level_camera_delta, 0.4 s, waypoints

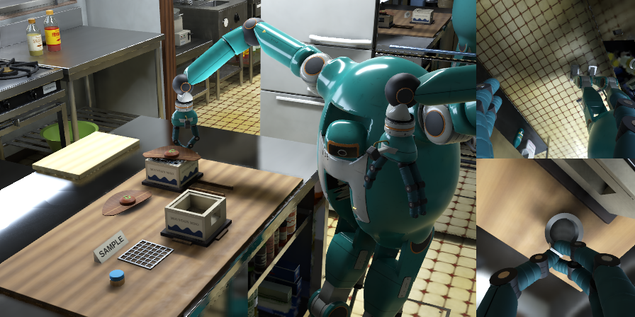R -189 829 1998, 0 100 0, -97 0 -26, 0, tips 0 -5 144, 12 7 146, -12 2 145. L 327 601 1177, 0 100 0, -52 0 85, 126, tips 0 75 145, 12 -74 147, -12 -74 147. Base. Camera 896, 0 40 92, 100 1 0

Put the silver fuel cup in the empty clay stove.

R501432488500486500500t500510495i500489495m500494497 L500500500 B500500500
